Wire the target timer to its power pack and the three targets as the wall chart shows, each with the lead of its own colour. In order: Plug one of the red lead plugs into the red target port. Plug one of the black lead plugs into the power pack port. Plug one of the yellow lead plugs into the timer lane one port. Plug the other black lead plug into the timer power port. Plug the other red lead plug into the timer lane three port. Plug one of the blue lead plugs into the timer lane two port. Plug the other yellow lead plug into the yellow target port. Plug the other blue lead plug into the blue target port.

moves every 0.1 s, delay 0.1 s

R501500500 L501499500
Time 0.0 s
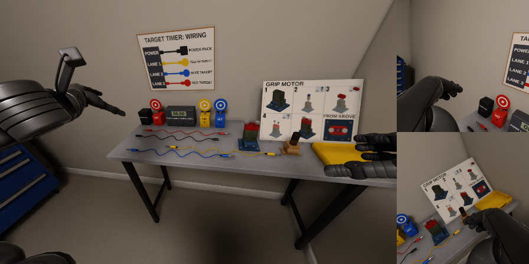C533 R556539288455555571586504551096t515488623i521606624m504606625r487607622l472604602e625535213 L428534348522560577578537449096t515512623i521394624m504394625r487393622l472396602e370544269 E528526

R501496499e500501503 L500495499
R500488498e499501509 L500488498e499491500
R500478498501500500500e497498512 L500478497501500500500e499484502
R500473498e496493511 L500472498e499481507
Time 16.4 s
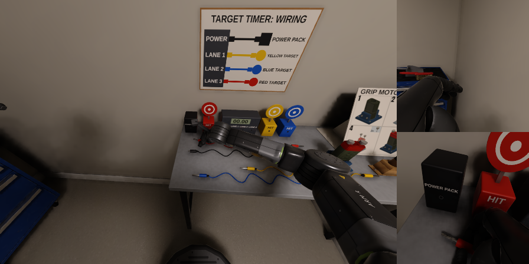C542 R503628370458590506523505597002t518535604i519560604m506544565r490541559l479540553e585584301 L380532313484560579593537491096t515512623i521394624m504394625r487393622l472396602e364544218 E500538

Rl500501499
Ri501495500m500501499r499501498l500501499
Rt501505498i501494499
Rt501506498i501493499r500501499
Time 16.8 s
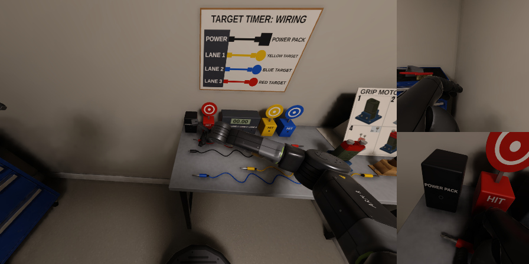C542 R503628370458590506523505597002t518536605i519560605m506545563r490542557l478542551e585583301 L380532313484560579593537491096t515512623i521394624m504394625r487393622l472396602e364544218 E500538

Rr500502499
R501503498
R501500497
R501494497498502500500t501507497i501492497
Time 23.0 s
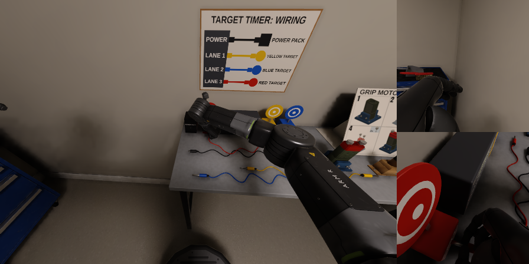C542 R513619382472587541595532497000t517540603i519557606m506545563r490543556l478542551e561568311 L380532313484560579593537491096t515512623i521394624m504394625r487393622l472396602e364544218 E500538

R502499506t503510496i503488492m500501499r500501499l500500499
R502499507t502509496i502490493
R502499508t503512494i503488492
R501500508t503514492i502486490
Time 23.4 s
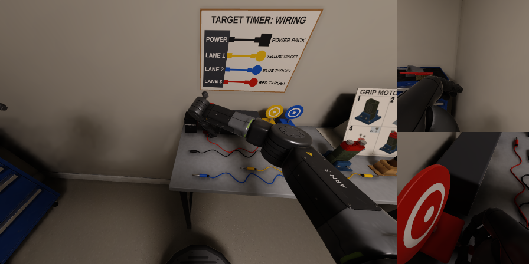C542 R513619384472587541595532497000t518539605i521556606m506545562r490544555l478542550e559568311 L380532313484560579593537491096t515512623i521394624m504394625r487393622l472396602e364544219 E500538

R501500506t504516490i502484488m500500501r500499500l500500501
Rt504517490
Rt505518489i504482487
Rl501500500
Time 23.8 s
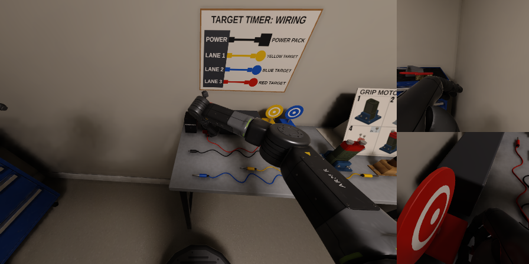C542 R513619385472587541595532497000t517540605i519556606m506545563r490543556l478542551e557568311 L380532313484560579593537491096t515512623i521394624m504394625r487393622l472396602e364544218 E500538

hold
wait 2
R502500505
R502500506
hold
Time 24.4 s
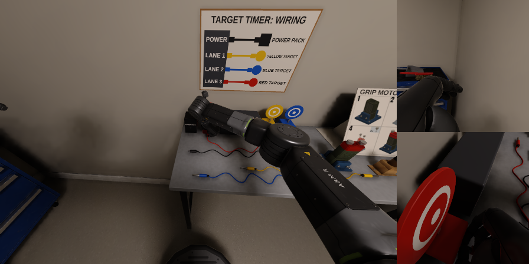C542 R513619385472587540595532497000t517540604i519556606m506545563r490543556l478542551e557568312 L380532313484560579593537491096t515512623i521394624m504394625r487393622l472396602e364544219 E500538

R502500506
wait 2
R502500507
R502500509
Rt504519487i504482489
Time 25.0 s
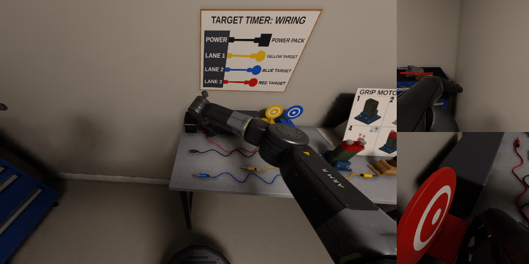C542 R513619385472587540595532497000t517540604i519556606m506545563r490543556l478542551e557568312 L380532313484560579593537491096t515512623i521394624m504394625r487393622l472396602e364544219 E500538

hold
hold
R502500510
R502500511
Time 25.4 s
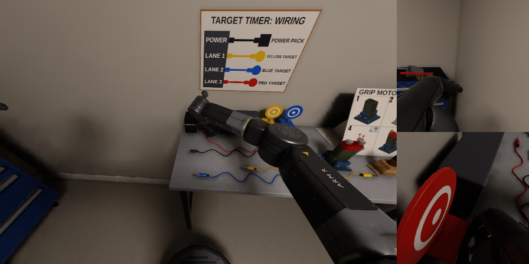C542 R513619386472587540595532497000t517540605i519556606m506546563r490543556l478542551e556568312 L380532313484560579593537491096t515512623i521394624m504394625r487393622l472396602e364544220 E500538

hold
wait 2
R502500512
R503499513
hold
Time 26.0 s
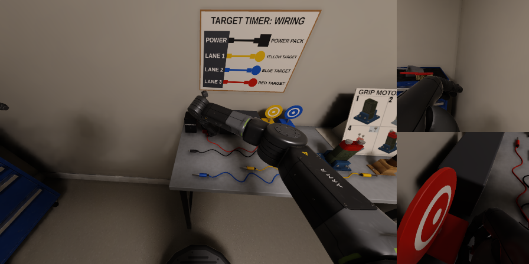C542 R512619386472587540595532496000t517541604i519556606m506546563r490543556l478542551e555568313 L380532313484560579593537491096t515512623i521394624m504394625r487393622l472396602e364544220 E500538

hold
R503500514
R503500515
hold
hold
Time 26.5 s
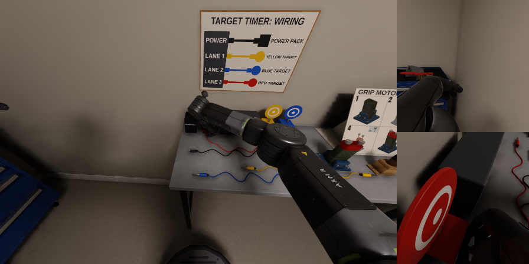C542 R512619387472587540595532496000t517541604i519556606m506546563r490543556l478542551e555568313 L380532314484559579593537491096t515512623i521394624m504394625r487393622l472396602e364545221 E500538

hold
R503500511t502510494i502490495
R503500508t500500501i500499500
R502500505t500499500i500501500
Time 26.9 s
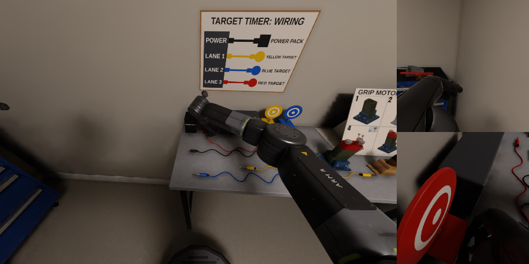C542 R513619386472587541595532496000t517541604i519556606m506546563r490543556l478542551e556568313 L380532314484560579593537491096t515512623i521394624m504394625r487393622l472396602e364545221 E500538

R502500503t500498500i500501500
R502499501t500498500i500502501
R502499499t500497500i499503501
Rt500490502i498509502m500499504r500499504l500499503
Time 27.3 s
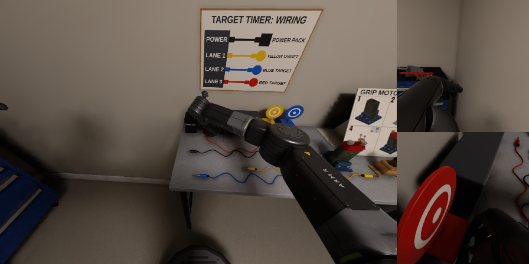C542 R512619384472587541595532497000t517538605i519557605m506546563r490543556l478542551e557567311 L380532313484560579593537491096t515512623i521394624m504394625r487393622l472396602e364544219 E500538

R502500498i498511502m500498507r500499503
R501500496t500493502i498510502m500498507r500498506l501498505
R501500494500501500500t500498500i499507501m500500506r500499504l500499503
R500499490i500499501m500500504r500500504l500500503
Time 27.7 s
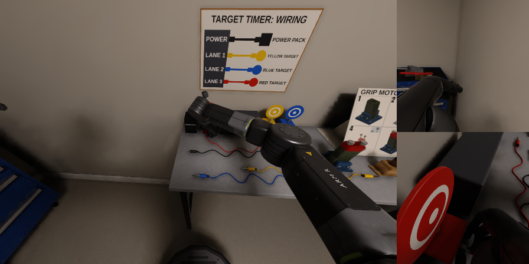C542 R513619383472587541595532496013t517529607i517570608m506543571r490541562l478540556e559568311 L380532313484560578593537491096t515512623i521394624m504394625r487393622l472396602e364544218 E500538

R500499487500502500500i501496500r500500503l500500503
R500499485500502500500m500500503l501500502
R500500486501502500500r500500502
R500500489501502501500i500499500r500500502l500500501
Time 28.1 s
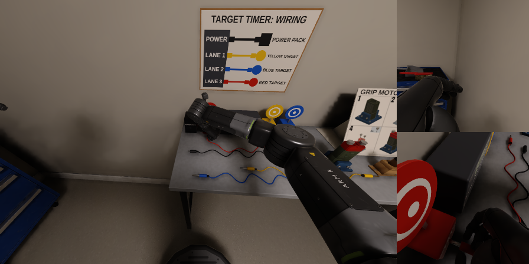C542 R512619378473587542595532494012t517529606i518567608m506543574r490541565l479540558e562568311 L380532313484560578593537491096t515512623i521394624m504394625r487393622l472396602e364544218 E500538

R500500493r500499501
hold
Rt501499500l501499501
R501499499
Rm500500499
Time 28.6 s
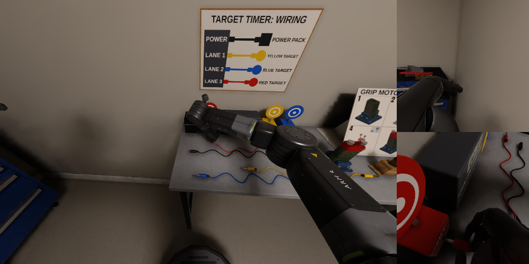C542 R512619376473586543594533493012t517528606i518566608m506544575r490540566l479539560e562569310 L380532313484560578593537491096t515512623i521394624m504394625r487393622l472396602e364544218 E500538

hold
Rt500505500i500495500
hold
Ri501495500
Ri501495500
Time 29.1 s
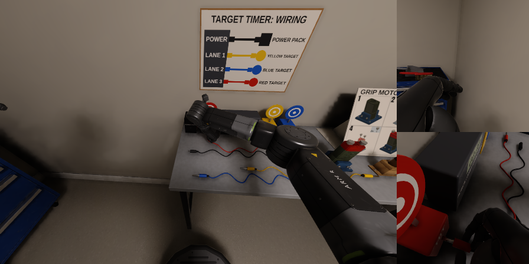C542 R512619376473586543594533493007t518532606i518563608m506543574r490540566l479539560e563569310 L380532313484560578593537491096t515512623i521394624m504394625r487393622l472396602e364544218 E500538

Rt500501500i501495500
Rt500502500i500499499
Rt500502498i500496497l500500499
Rt501510494i502488493m500500498r500501498l500500498
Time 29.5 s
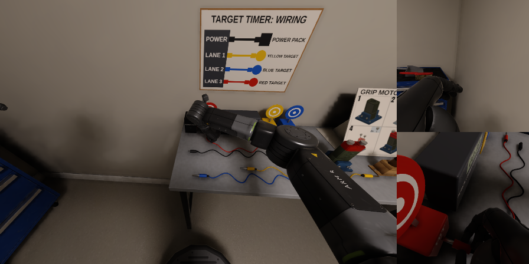C542 R512619376473586543594533493003t518533606i519559609m506543574r490540566l479539560e563569310 L380532313484560578593537491096t515512623i521394624m504394625r487393622l472396602e364544218 E500538

Rt502518489i504481488m500500497r500500497l500500497
Rt502520488i504481487m500500497r500500497l501500497
Rt502521488i504480487m500500497r500500497
Rm500500497r500500497l501501497
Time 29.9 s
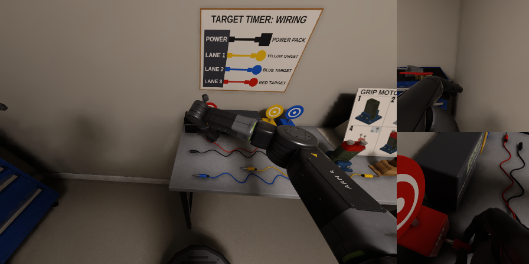C542 R512619376473586543594533493000t518535605i519557607m506543571r490540563l479539557e563569310 L380532313484560578593537491096t515512623i521394624m504394625r487393622l472396602e364544218 E500538

Rm500500497r500500497
Rt503520487m500500497r500500497l500500498
Rm500500497r500500497l500500498
hold
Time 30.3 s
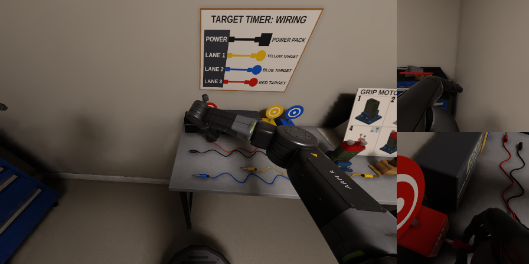C542 R512619376473586543594533493000t518535606i519557608m506544567r491540560l479540554e563569310 L380532313484560578593537491096t515512623i521394624m504394625r487393622l472396602e364544218 E500538

R501499502i504479485m500500497r499501498l500501499
R501499504
R501499506
R501499507m500502499r500502499l500501499
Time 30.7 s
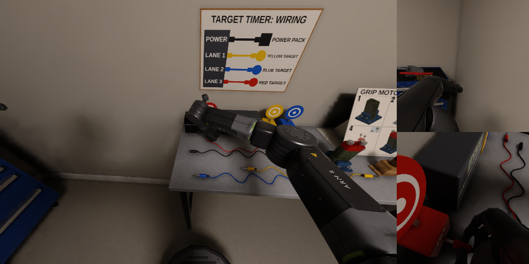C542 R512619377473586543594533493000t518536605i519557608m506544564r490541557l479540552e562569311 L380532313484560579593537491096t515512623i521394624m504394625r487393622l472396602e364544218 E500538

R502499508
R501499508
R501499508
R502499510
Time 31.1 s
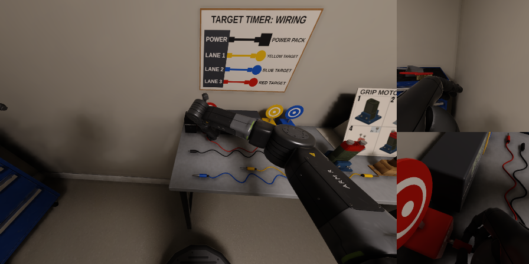C542 R512619379473586543594533493001t517536605i519557608m506545563r490542556l478541551e561568311 L380532313484560579593537491096t515512623i521394624m504394625r487393622l472396602e364544218 E500538

R502499511
R502499512
R501500511
R501499510
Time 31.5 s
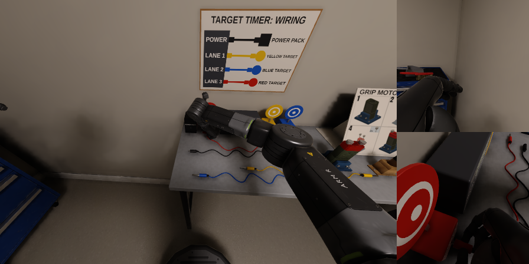C542 R513619382473586543594533493001t517536605i519558608m506545563r490542556l478541551e559568311 L380532313484560579593537491096t515512623i521394624m504394625r487393622l472396602e364544218 E500538

R501499507
hold
hold
hold
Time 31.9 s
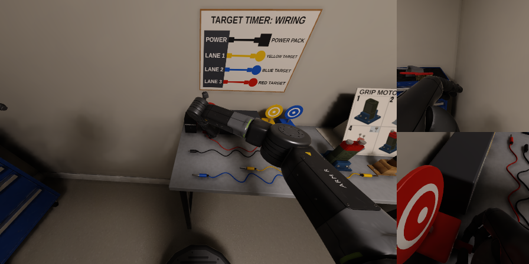C542 R512619383473586543594533493000t517536605i519558608m506545563r490542556l478541551e558568312 L380532313484560579593537491096t515512623i521394624m504394625r487393622l472396602e364544219 E500538

R501499503t502510495i502488494
R501499500t500499500i500499500
Ri500501500
Rt500499500i500501500
R500500500t500498500i500501499
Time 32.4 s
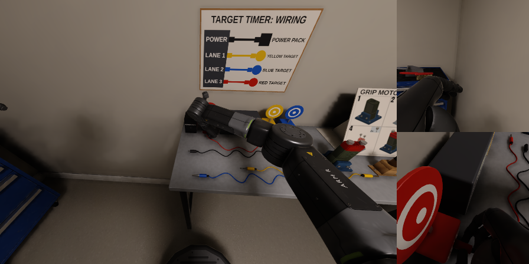C542 R513619382473586543594533493003t517535605i518559608m506545563r490542556l478541551e559568311 L380532313484560579593537491096t515512623i521394624m504394625r487393622l472396602e364544218 E500538

Rt500497501i500502500
Rt500491501i499509499m500499504r500500503l500500502
Rt500493501i499509499m500498507r500499504l500499503
Ri499505500m500498507r500497504l501498506
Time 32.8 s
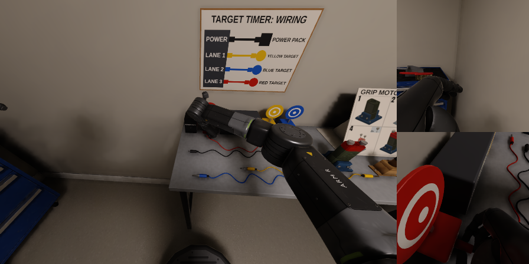C542 R512619382473586543594533493009t516530606i518563608m506545564r490542557l478541552e559568311 L380532313484560578593537491096t515512623i521394624m504394625r487393622l472396602e364544218 E500538

Rt501499500m500500506r500499505
R501500498i500499500m500500505r500500504l500500503
Rr500501503l500500502
Rr500500502l500500502
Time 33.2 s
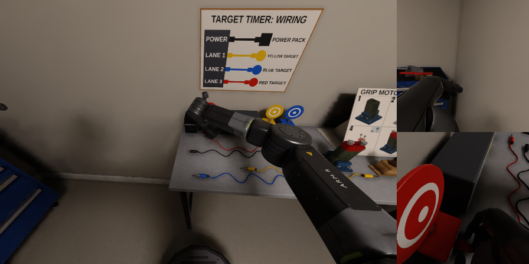C542 R512619382473586543594533493015t517526606i517568608m506543573r490541564l479540558e559568311 L380532313484560578593537491096t515512623i521394624m504394625r487393622l472396602e364544218 E500538

R501499500r500500502
Rm500500501
R501497499m500501502
R501493497
R501488493500499499500
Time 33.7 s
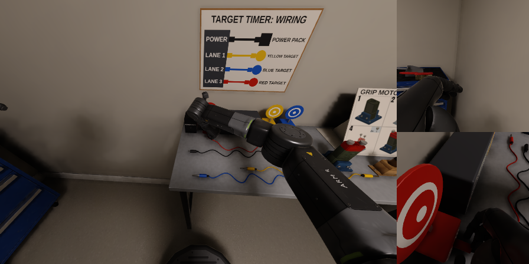C542 R512619382473586543594533493015t517526606i517568607m506543574r490541566l479539559e559568311 L380532313484560578593537491096t515512623i521394624m504394625r487393622l472396602e364544218 E500538

R500482489500497499500m500500499
R500480487501493499500
R501483485502488499500
R501488484502484498500
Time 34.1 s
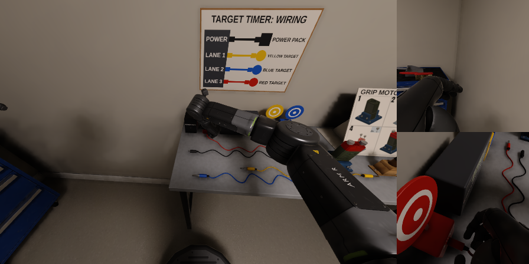C542 R512613378472586542595532498015t517526606i517568607m506544574r490541566l479539559e563565311 L380532313484560578593537491096t515512623i521394624m504394625r487393622l472396602e364544218 E500538

R501490484502481497500
R500491485503480497500
R499492485503480497500
R498494484503480497500e520500496
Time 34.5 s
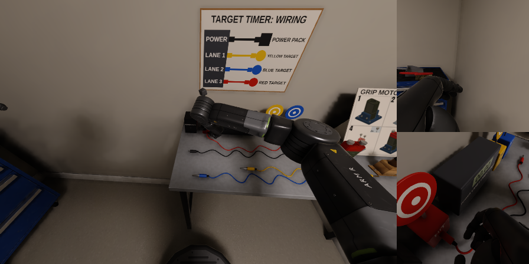C542 R512609372466586537593528522015t517526606i517568607m506544574r490541566l479539559e572563310 L380532313484560578593537491096t515512623i521394624m504394625r487393622l472396602e364544218 E500538

R497496484502479497500
R496498485502480497500
R495498485503480497500
R494499484503480497500
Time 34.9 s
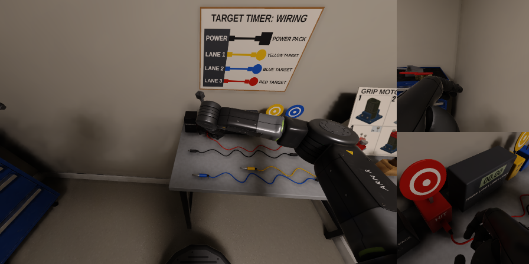C542 R510607365460587530585523548015t517526606i517568607m506544574r490541566l479539559e580562308 L380532312484560578593537491096t515512623i521394624m504394625r487393622l472396602e364544218 E500538

R495499484503480497500
R495499485503480497500
R495500485503480497500
R495502486502480497500
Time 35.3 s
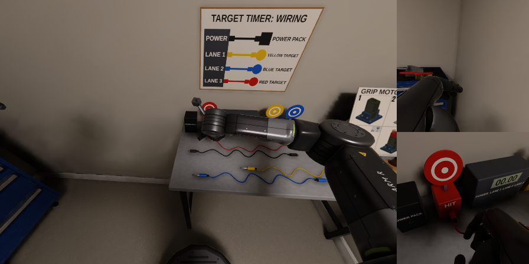C542 R507607359457587522569516571015t517526606i517568607m506544574r490541566l479539559e586561306 L380532312484560579593537491096t515512623i521394624m504394625r487393622l472396602e364544218 E500538

R495505487502479497500
R496508489503479497500
R496511489503480497500
R496512490503481497500
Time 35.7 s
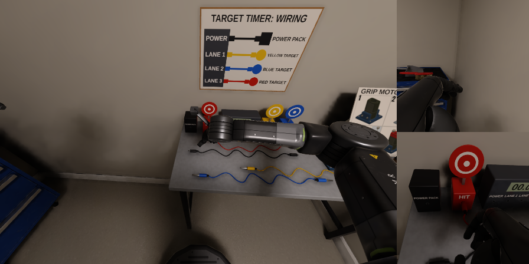C542 R505609353456589513547511588015t517526606i517568607m506544574r490541566l479539559e591561304 L380532312484560579593537491096t515512623i521394624m504394625r487393622l472396602e364544218 E500538

R496512491502481497500
R498510493502484498500
R499507494501489499500
R500504496501493499500
